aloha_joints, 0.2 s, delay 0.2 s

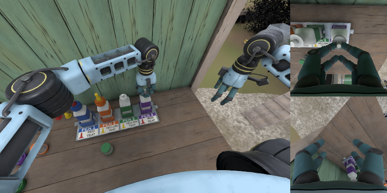R joints -32 78 48 123 -90 107 69, 345 -411 240, 0 1 -100, -73 68 0, 67, tips 19 -42 131, 19 42 131, -19 42 131, -19 -42 131. L joints 90 -7 -89 64 -90 91 -18, 466 -106 195, 0 0 -100, 1 -100 0, 9, tips 18 13 130, 19 -12 131, -19 -6 130, -19 6 130. Torso joints 701. Base. Camera 126 -20 614, 60 -14 -79, -24 -97 0
[1.578, -0.124, -1.554, 1.118, -1.575, 1.585, -0.319, 0.08, 0.018, 0.013, 0.130, 0.019, -0.012, 0.131, -0.019, -0.006, 0.130, -0.019, 0.006, 0.130, -0.567, 1.367, 0.835, 2.149, -1.575, 1.874, 1.200, 0.60, 0.019, -0.042, 0.131, 0.019, 0.042, 0.131, -0.019, 0.042, 0.131, -0.019, -0.042, 0.131, 0.701, 0.000, 0.000, 0.000]

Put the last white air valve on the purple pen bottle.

[1.561, -0.127, -1.566, 1.115, -1.585, 1.568, -0.321, 0.00, 0.018, 0.007, 0.128, 0.019, -0.001, 0.126, -0.019, 0.001, 0.126, -0.019, -0.001, 0.126, -0.567, 1.368, 0.834, 2.149, -1.575, 1.873, 1.200, 0.61, 0.019, -0.042, 0.131, 0.019, 0.042, 0.131, -0.019, 0.042, 0.131, -0.019, -0.042, 0.131, 0.701, 0.000, 0.000, 0.000]
